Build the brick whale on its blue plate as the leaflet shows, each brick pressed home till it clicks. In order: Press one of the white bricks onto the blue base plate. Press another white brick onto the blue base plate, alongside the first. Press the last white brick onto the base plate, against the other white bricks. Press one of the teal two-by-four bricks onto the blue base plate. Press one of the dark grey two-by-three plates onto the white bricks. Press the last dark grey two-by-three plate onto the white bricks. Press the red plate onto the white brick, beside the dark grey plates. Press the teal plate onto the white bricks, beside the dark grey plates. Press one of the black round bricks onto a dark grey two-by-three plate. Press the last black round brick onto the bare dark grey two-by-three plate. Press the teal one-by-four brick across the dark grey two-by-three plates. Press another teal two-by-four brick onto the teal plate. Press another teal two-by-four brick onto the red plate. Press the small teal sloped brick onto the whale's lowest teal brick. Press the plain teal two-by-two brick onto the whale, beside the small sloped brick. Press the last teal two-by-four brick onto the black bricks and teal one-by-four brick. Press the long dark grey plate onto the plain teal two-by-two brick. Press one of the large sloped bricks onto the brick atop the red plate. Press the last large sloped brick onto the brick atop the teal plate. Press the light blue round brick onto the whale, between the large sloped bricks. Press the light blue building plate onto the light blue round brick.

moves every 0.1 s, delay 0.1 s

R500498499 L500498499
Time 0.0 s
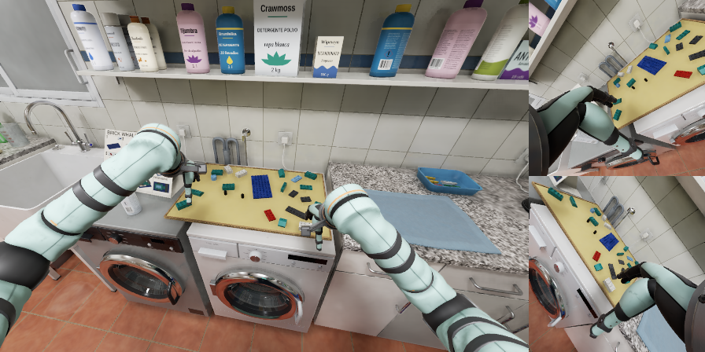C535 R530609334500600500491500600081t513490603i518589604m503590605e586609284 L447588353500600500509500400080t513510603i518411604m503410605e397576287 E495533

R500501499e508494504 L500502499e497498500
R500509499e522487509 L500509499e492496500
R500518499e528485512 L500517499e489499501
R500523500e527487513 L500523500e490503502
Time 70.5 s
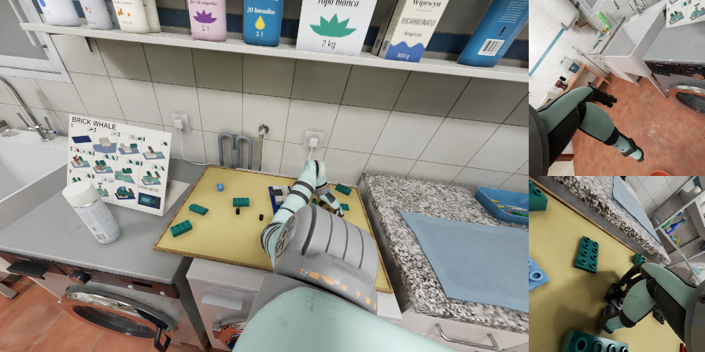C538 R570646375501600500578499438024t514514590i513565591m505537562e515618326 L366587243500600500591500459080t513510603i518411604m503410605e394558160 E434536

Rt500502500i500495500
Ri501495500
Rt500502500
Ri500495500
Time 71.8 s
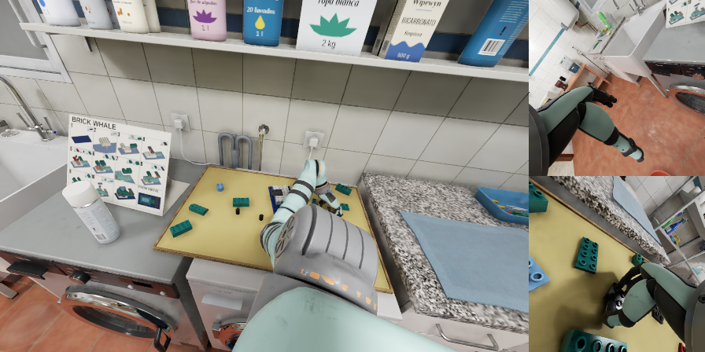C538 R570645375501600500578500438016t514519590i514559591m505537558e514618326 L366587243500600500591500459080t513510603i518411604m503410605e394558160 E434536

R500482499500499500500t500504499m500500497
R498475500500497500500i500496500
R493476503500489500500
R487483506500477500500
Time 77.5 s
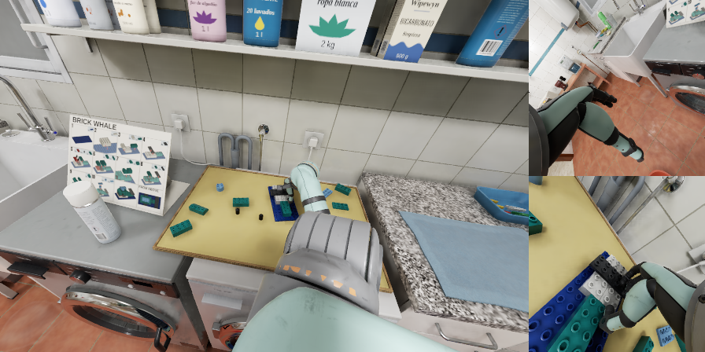C538 R530639391500600495489505599025t513513591i514565589m505536562e552623306 L366587243500600500591500459080t513510603i518411604m503410605e394558161 E434536

R500504499
R500499499i499502506
R500495500i499502505
R501491500499499500500
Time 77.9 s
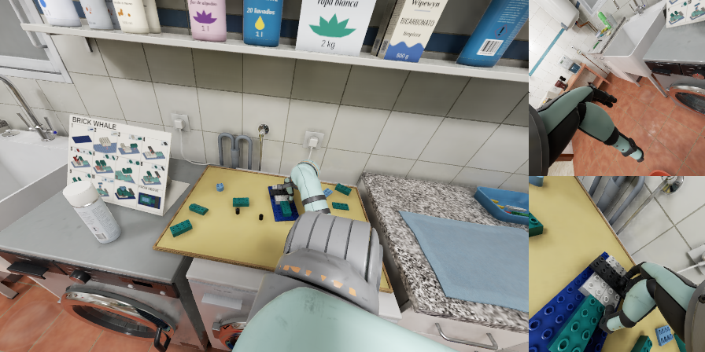C538 R530638390500600494489506599025t513513591i513565592m505536562e552623306 L366587243500600500591500459080t513510603i518411604m503410605e394558161 E434536

R501483497499496500500
R502476491500492500500i500500498
R503481480500483500500i501499497e514495493
R505490470501473500500e519497482
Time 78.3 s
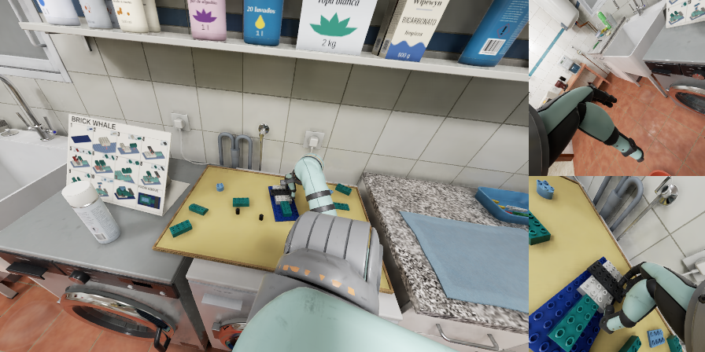C538 R530631387501600494479506598026t513513591i513567594m505536562e555621307 L366587243500600500591500459080t513510603i518411604m503410605e394558160 E434536

R506496466501467501500e522496476
R505499465500466501500e522495476
R505500465500466501500e520493478
R505502465500466501500e518493479
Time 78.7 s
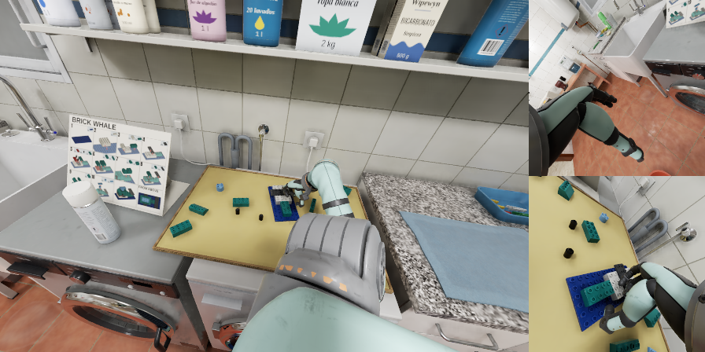C538 R532630373503600496436505577026t513513591i513566592m505536562e563619298 L366587243500600500591500459080t513510603i518411604m503410605e394558160 E434536

R505502465500467502500e518492481
R506502465500467502500e518490483
R506501465500466501500e517489486
R506502465500466502500e516488488
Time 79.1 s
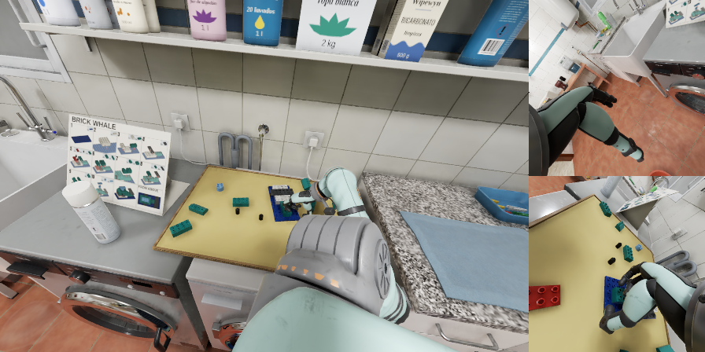C538 R534631358503600499407503537026t513513591i514566592m505536562e571616289 L366587243500600500591500459080t513510603i518411604m503410605e394558160 E434536

R506504465499466502500e516487488
R505505465499467501500e514487490
R505510467499469501500e510490490
R505514471499472502500e506495491
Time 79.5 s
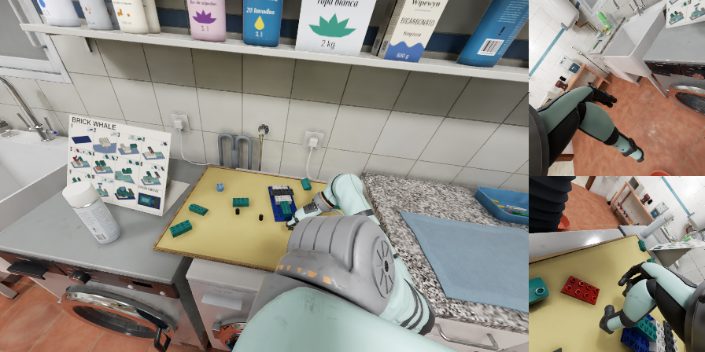C538 R536633344502600500401502488026t513513591i514566592m505536562e577611284 L366587243500600500591500459080t513510603i518411604m503410605e393558160 E434536

R504516479499480501500
R502515487499488500500
R501508494
hold
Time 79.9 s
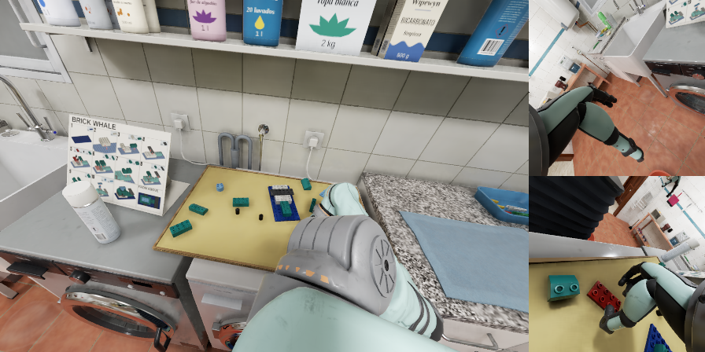C538 R537640336500600500407500463026t513513591i514566592m505536562e578610280 L366587243500600500591500459080t513510603i518411604m503410605e394558160 E434536

hold
hold
R501508499500499501500
R502516499
R501513500
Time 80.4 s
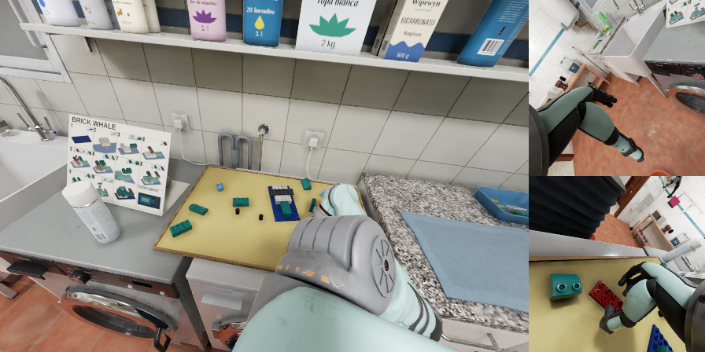C538 R537642336500600499408500462026t513513591i514566592m505536562e577611280 L366587243500600500591500459080t513510603i518411604m503410605e394558160 E434536

R501507500
R501503499
hold
hold
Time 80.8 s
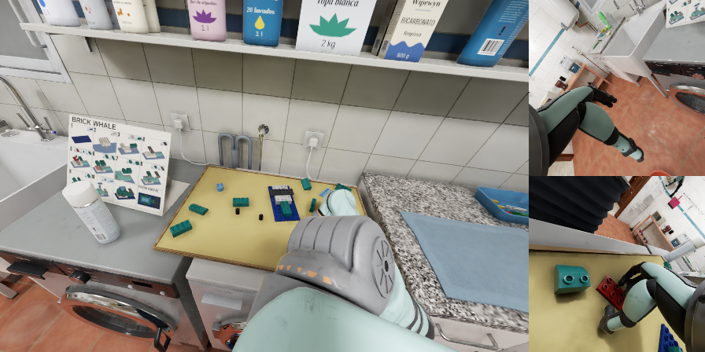C538 R538646336500600499408499462026t513513591i513566591m505536562e575613279 L366587243500600500591500459080t513510603i518411604m503410605e394558160 E434536

Rt500502500i500497500
Rt501505500i501495500
hold
Ri501495500
Ri500495500
hold
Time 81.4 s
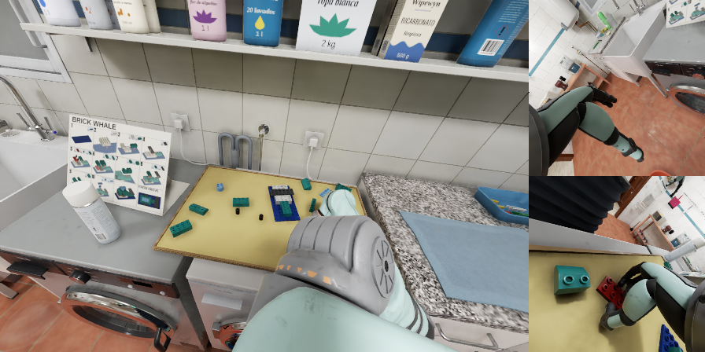C538 R538646336500600499408499462020t514517591i514562591m505536562e575613279 L366587243500600500591500459080t513510603i518411604m503410605e394558160 E434536

Rt500502500i500495500
Rt500499500i500499500
Rt500501499i501497499m500500498
Rt500502499m500500497
R501499500t500504499i500496499
